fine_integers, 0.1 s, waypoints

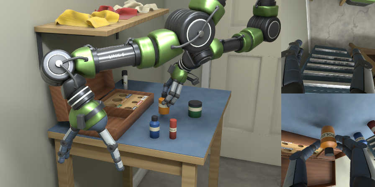R 403 26 85, 40 23 -89, -50 86 0, 35, tips 0 -26 145, 12 25 146, -12 26 147. L 443 593 125, 0 0 -100, -100 0 0, 126, tips 0 75 145, 12 -74 147, -12 -74 147. Base. Camera 92 1270 559, 30 -90 -33, -95 -31 0
40294,2624,8452,-6941,25783,1720,3488,0,-2628,14487,1152,2537,14639,-1152,2605,14659,44254,59344,12481,22197,-22198,-9,12610,0,7519,14542,1152,-7410,14652,-1152,-7410,14652,0,0,0

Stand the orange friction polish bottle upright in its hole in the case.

44106,1172,11697,-6942,25780,1714,1989,0,-1435,14135,1151,1469,14364,-1152,1439,14371,44271,59376,12453,22208,-22210,-9,12610,0,7519,14542,1152,-7410,14652,-1152,-7410,14652,0,0,0
